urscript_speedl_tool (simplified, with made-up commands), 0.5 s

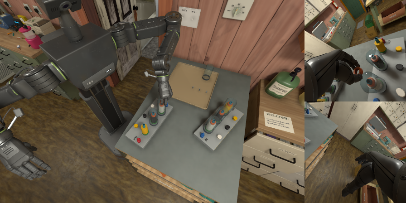R -402 477 111, 0 100 0, 75 0 -67, 81, tips 13 -10 103, 18 89 104, 3 90 105, -11 90 102, -24 88 86. L 32 603 431, 0 100 1, -19 -1 98, 18, tips 12 -22 104, 20 -52 106, 5 -53 105, -9 -36 47, -18 -35 43. Base. Camera 1651, -3 81 58, 100 4 0

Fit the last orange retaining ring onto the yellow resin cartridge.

right: speedl(in_tool([-0.001, 0.000, 0.000, 0.00, 0.00, 0.00]), a=5)
right: rq_move(0)
right: set_thumb([0.000, 0.000, 0.000])
right: set_index([0.000, 0.000, 0.000])
right: set_middle([0.000, 0.000, 0.000])
right: set_ring([0.000, 0.000, 0.000])
right: set_little([0.000, 0.000, 0.000])
left: speedl(in_tool([0.169, -0.147, -0.004, 0.01, 0.00, 0.56]), a=5)
left: rq_move(243)
left: set_thumb([0.000, 0.000, 0.000])
left: set_index([0.000, 0.000, 0.000])
left: set_middle([0.000, 0.000, 0.000])
left: set_ring([0.000, 0.000, 0.000])
left: set_little([0.000, 0.000, 0.000])
set_base([0.000, 0.000, 0.000])
